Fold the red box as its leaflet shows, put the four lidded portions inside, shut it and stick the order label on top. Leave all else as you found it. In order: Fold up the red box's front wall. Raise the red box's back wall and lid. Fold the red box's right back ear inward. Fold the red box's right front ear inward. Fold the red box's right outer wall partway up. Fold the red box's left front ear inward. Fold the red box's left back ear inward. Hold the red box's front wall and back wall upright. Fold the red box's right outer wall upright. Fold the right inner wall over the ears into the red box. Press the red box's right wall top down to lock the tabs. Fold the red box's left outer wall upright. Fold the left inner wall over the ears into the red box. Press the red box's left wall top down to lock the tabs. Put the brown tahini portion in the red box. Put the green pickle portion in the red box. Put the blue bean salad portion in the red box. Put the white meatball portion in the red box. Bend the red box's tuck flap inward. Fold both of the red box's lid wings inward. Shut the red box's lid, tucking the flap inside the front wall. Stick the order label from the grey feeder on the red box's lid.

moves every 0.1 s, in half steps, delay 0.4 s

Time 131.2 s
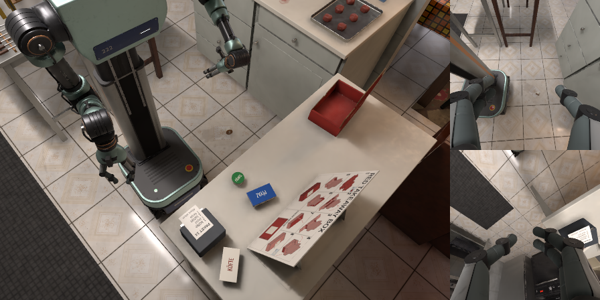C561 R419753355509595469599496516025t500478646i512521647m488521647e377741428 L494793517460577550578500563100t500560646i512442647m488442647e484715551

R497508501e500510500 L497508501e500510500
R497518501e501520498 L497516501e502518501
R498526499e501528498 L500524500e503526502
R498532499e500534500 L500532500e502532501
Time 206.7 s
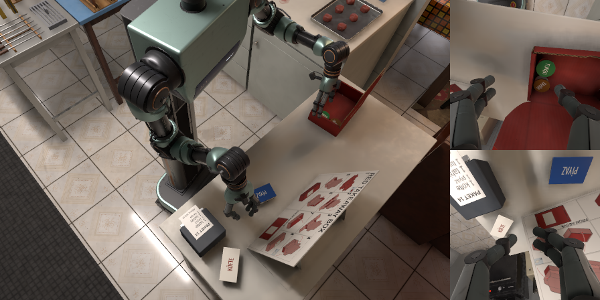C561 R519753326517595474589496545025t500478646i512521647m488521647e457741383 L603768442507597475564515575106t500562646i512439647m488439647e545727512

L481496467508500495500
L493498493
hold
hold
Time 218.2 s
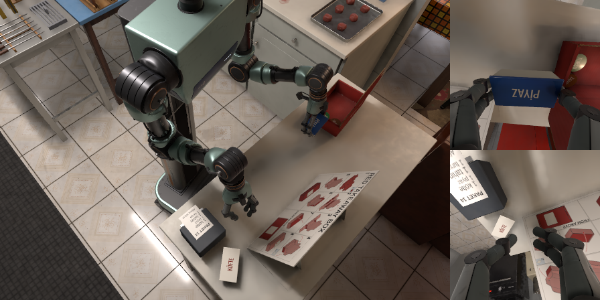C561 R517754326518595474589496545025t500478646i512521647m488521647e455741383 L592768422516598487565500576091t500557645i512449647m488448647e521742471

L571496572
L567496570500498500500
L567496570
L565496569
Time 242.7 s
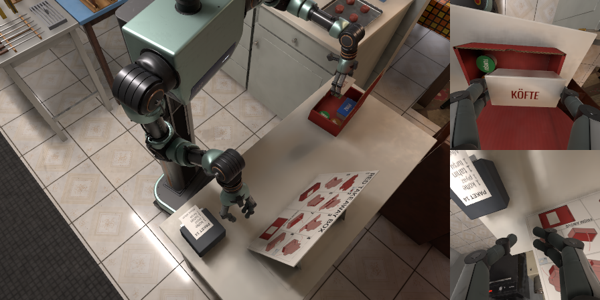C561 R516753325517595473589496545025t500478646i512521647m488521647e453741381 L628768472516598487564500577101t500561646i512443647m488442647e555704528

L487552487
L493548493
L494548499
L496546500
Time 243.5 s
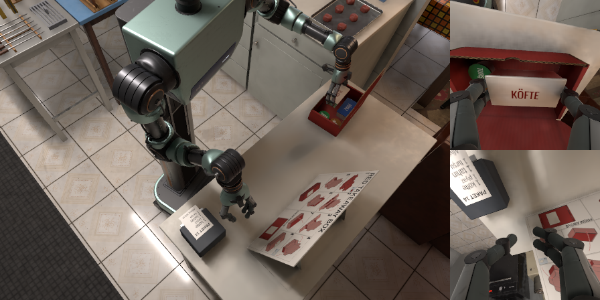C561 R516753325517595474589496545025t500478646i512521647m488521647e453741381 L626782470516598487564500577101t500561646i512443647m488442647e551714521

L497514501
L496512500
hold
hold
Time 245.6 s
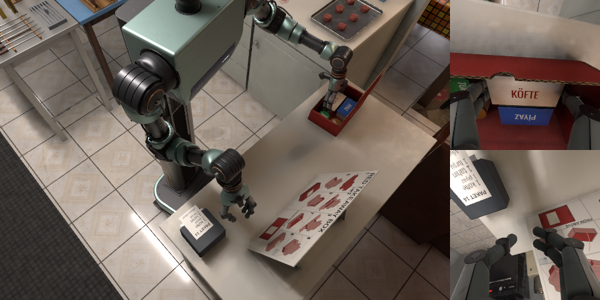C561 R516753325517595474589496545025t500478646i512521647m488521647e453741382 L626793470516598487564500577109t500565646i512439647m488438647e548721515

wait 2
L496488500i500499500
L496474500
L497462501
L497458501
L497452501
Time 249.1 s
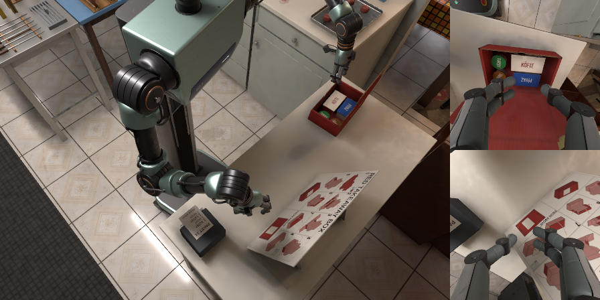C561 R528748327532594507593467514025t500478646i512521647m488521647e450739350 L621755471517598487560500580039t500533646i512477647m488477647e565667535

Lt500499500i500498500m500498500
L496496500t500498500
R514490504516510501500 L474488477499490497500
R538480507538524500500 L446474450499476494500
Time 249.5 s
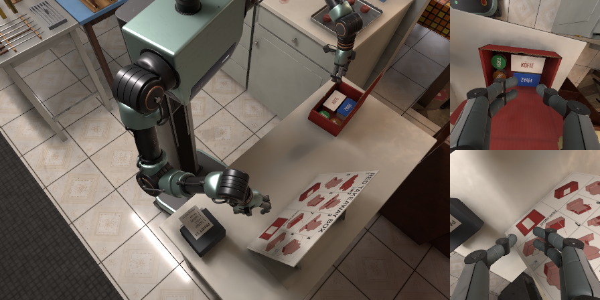C561 R528748327532594507593467514025t500478646i512521647m488521647e450738350 L621755471517598487560500580028t500526645i512481646m488481647e565667535

R542480505542526500500 L441474447497474493500e482560506
R531484503531520503500 L456486456498480496500
R518488504520514503500 L470496469499488497500
R516488508516512501500 L472500473499490497500
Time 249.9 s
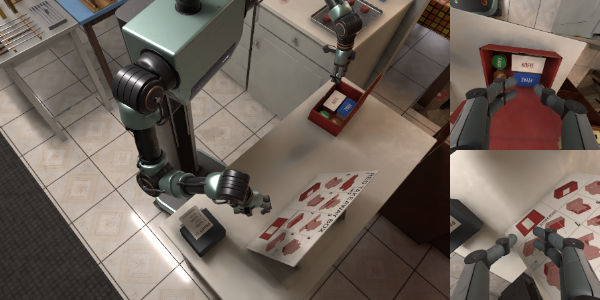C561 R529747328532594510594467511025t500478646i512521647m488521647e451738349 L620755470518598488558499581026t500523645i512479646m488479646e565667535

R516490505516510501500 L474500474499490497500
R518490502518510502500 L473500471499488497500
R522488502522516499500 L469500462499486497500
R528484504528520496500 L463500453498484496500
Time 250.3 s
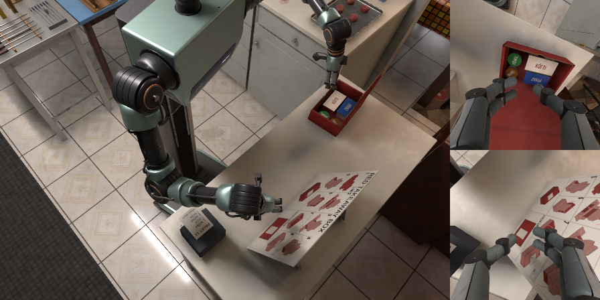C561 R536744329533591526594469489025t500478646i512521647m488521647e458736343 L611752460523597489545499589026t500522645i512479646m488479646e558686535

R532484506532522494500 L456500446498482496500
R536480506538526493500 L447500441487480499500
R543478510544532490500 L437502430467482503500
R551474513550538488500 L433504426453486511500
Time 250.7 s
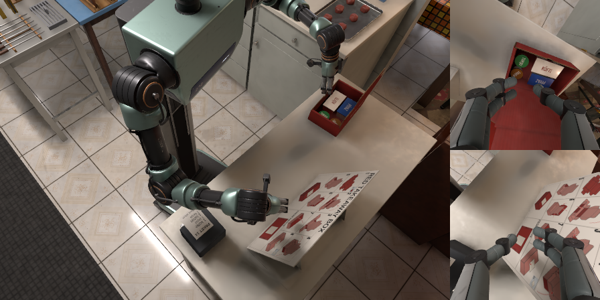C561 R541742330535587535593472476025t500478646i512521647m488521647e461734341 L606752454526596491538499593026t500522645i512479646m488479646e551707527

R553474517552538488500 L433504426448488519500
R540480511540528492500 L450502443460490520500
R518490504519514496500 L476500471478496512500
L494500491
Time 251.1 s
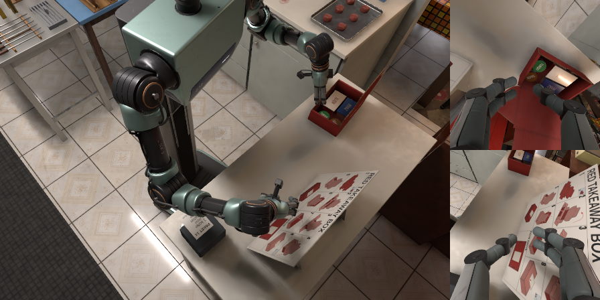C561 R550738332547574549585477452025t500478646i512521647m488521647e461733338 L596753441528595484525509596026t500522645i512479646m488479646e539727512

hold
hold
hold
hold
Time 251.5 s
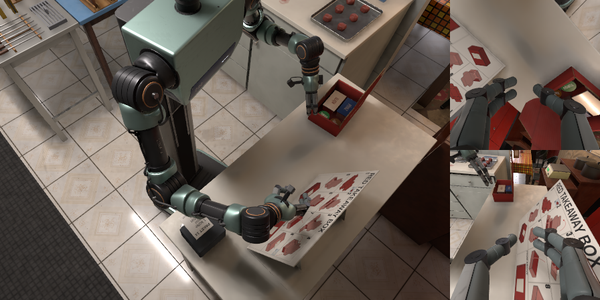C561 R558734334561556556573489432025t500478646i512521647m488521647e460733338 L586753429520590460516537592026t500522645i512479646m488479646e533728514

R498496503 L498500503
hold
hold
hold
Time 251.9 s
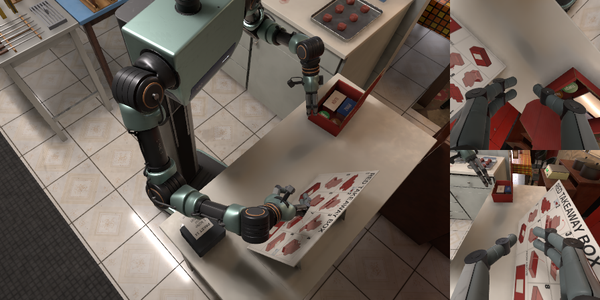C561 R558734334561556556572489432025t500478646i512521647m488521647e460733338 L586753428519590460516538591026t500522645i512479646m488479646e533727515

hold
B499505500
B497512499
R500498504 B496521497
B494528496
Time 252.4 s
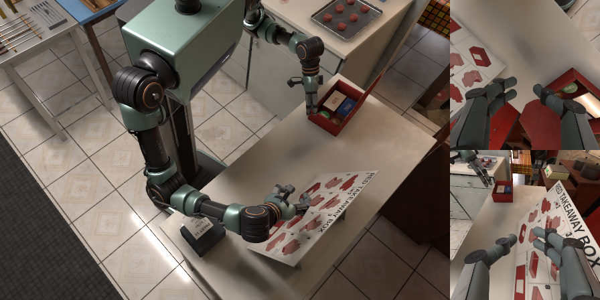C561 R558733334561556556572489432025t500478646i512521647m488521647e460733338 L586754429519590460516538591026t500522645i512479646m488479646e533726515

B492536496
B491543496
B490551494
B489557493
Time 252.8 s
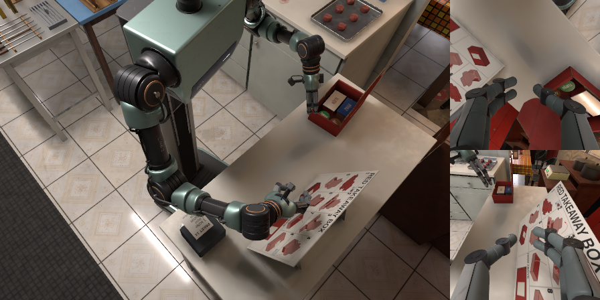C561 R559734337561556556572489432025t500478646i512521647m488521647e461733343 L587753432519590460517537591026t500522645i512479646m488479646e535726519

B487561493
B486566493
B486570492
B486571492
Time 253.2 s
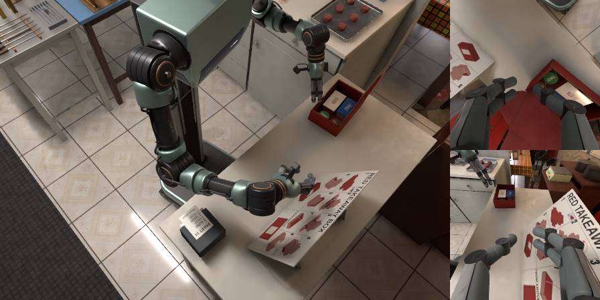C561 R564734353562556555571489431025t500478646i512521647m488521647e467733359 L594753447519590460518537591026t500522645i512479646m488479646e543726535

B485572492
B485574492
B485573491
B486570492
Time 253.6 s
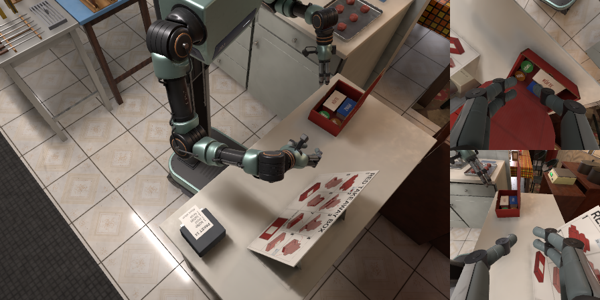C561 R573733376563556553570489429025t500478646i512521647m488521647e475733385 L605753470518590459520537591026t500522645i512479646m488479646e556726558

B486568492
B487565493
B487560493
B488555494
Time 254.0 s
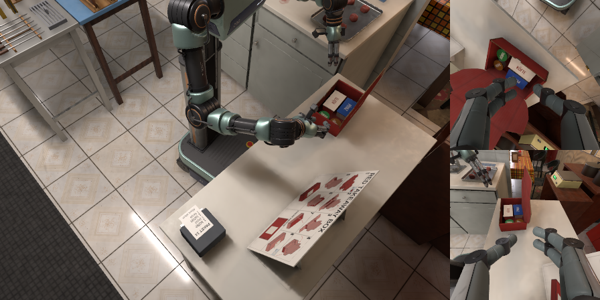C561 R584733403564556552568489428025t500478646i512521647m488521647e486733413 L618754495516590459522538590026t500522645i512479646m488479646e571727585

B490550494
B491543495
B493536496
B494528497
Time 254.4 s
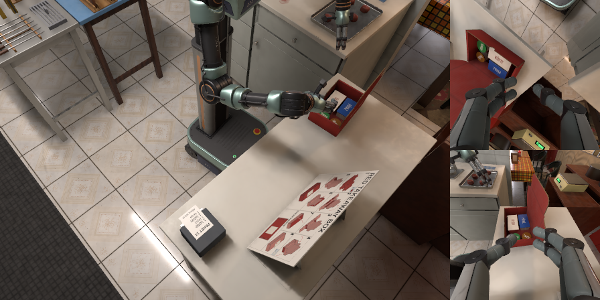C561 R594733426565556550566489426025t500478646i512521647m488521647e496733438 L630754518515589458524538589026t500522645i512479646m488479646e584727608

B496520497
B497511498
hold
hold
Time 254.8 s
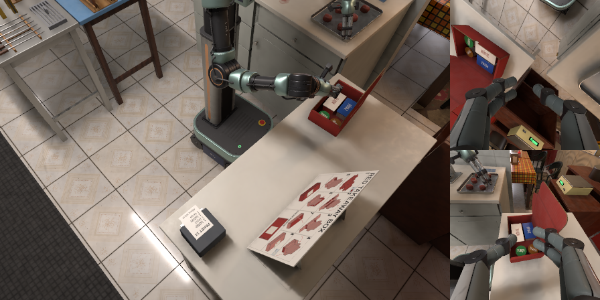C561 R601733442566556549565489425025t500478646i512521647m488521647e503733455 L638754533515589458525538589026t500522645i512479646m488479646e594727624

L497498498
hold
hold
hold
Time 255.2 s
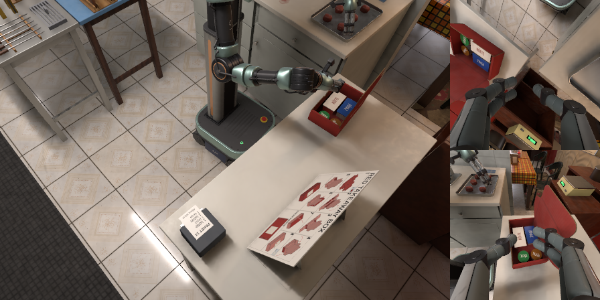C561 R603733446567556549565489425025t500478646i512521647m488521647e505733460 L640754538515589458526538589026t500522645i512479646m488479646e597727628

hold
hold
hold
R505498492 L500486474496486521500
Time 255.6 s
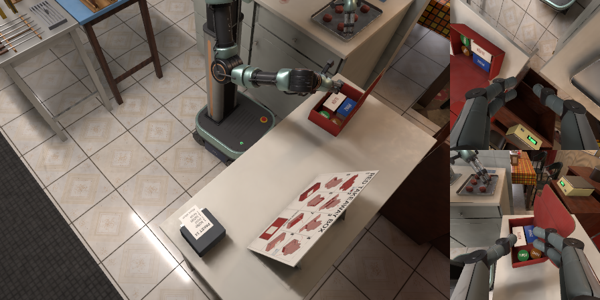C561 R603733446567556549565489425025t500478646i512521647m488521647e505733460 L640754537515590458526537589026t500522645i512479646m488479646e597726629

R515498483 L501474446492470542500
R521498478 L503468431489464552500
R520500475 L501470430491464553500
R518500476 L501470434491464553500
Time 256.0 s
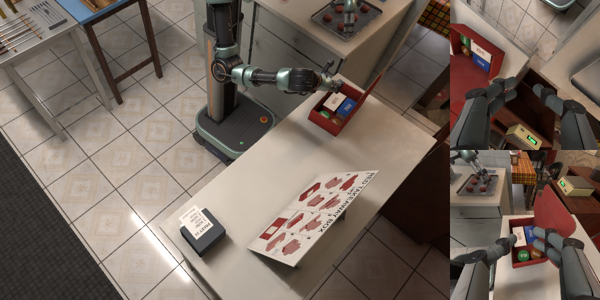C561 R603733446567556549565489425025t500478646i512521647m488521647e505733460 L640754537515590458526537589026t500522645i512479646m488479646e597726629

R515498479 L498468435491464553500
R516496482 L499468438490464550500
R517496480 L500468436489464552500
R518498478 L501470434489464552500
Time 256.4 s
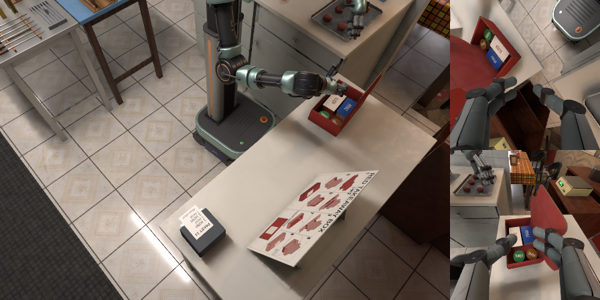C561 R607733442566556549565489425025t500478646i512521647m488521647e510732458 L640748525495588453491546588026t500522645i512479646m488479646e602734609

R519498477 L502472436489464552500
R521498478 L502472433489462552500
R518498478 L507472432490464550500
R517498480 L531476423491472541500
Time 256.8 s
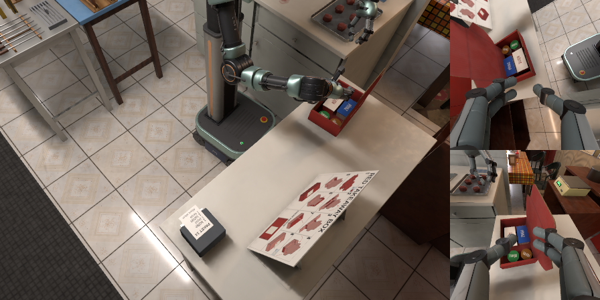C561 R611733437566556549565489425025t500478646i512521647m488521647e515729456 L640742510476579444451541577026t500522645i512479646m488479646e607734594

R517498480 L561482413494480529500
R518498478 L585490409498488515500
R518498478 L591494415
R511498486 L561498448
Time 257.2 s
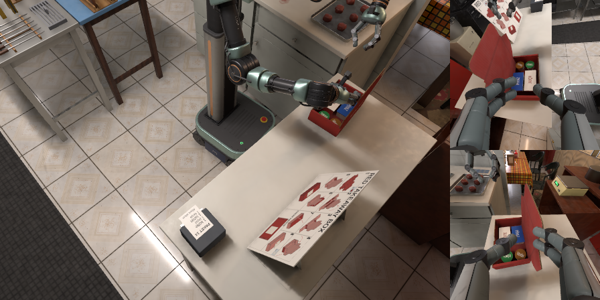C561 R615733432566556549565489425025t500478646i512521647m488521647e520726453 L641736496466563431422521558026t500522645i512479646m488479646e609734585

hold
R497496505498500499500
hold
hold
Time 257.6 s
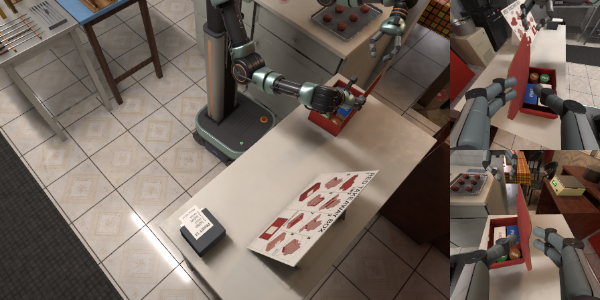C561 R619734427566556549565489425025t500478646i512521647m488521647e524723451 L657734477463556426414510550026t500522645i512479646m488479646e618726567

hold
R500500500
L503498499
L503498499
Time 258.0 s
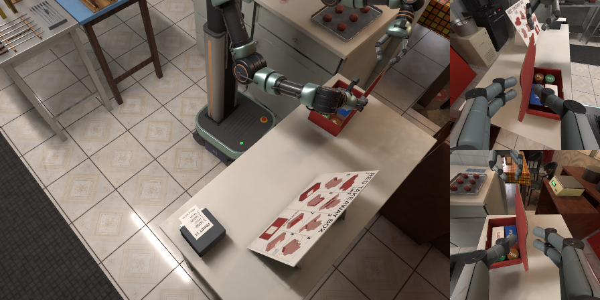C561 R620733427567556549565488425025t500478646i512521647m488521647e525723451 L659733475464557426414511550026t500522645i512479646m488479646e620724565

hold
hold
hold
R510510511502502501500t500502500i500498500m500498500 L491508488499500502500t500499500i500501500m500501500
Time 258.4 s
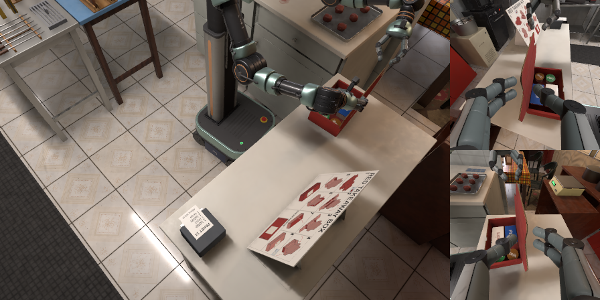C561 R620734427567556549565488425025t500478646i512521647m488521647e525723451 L660734475464557426414511550026t500522645i512479646m488479646e620724565

R522518521503504502500t500504499i500497499m500497499 L485518474500500504500t500497499i500502499m500502499
R527522524503504502500t500513495i500490497m500490497 L483522471t500486495i500510497m500511497
R525520520t500504499i500497499m500497499 L485518474t500498500i500501500m500501500
R523520519t500511496i500491497m500491497 L484518476t500488495i500509497m500509497
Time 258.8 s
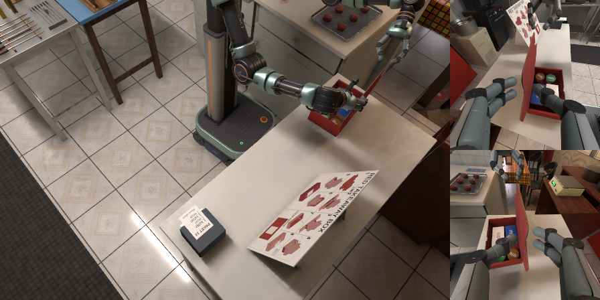C561 R620734427567556549565488425025t500478646i512521647m488521647e525723451 L660734475465557426414512550026t500522645i512479646m488479646e620724565

R521516520t500498502i500501501m500501501 L485516479t500505503i500499502m500498502
R513508513t500494503i500503502m500503502 L490510486t500496499i500503499m500504499
Rt500492503 Lt500507503i500497502m500496502
hold
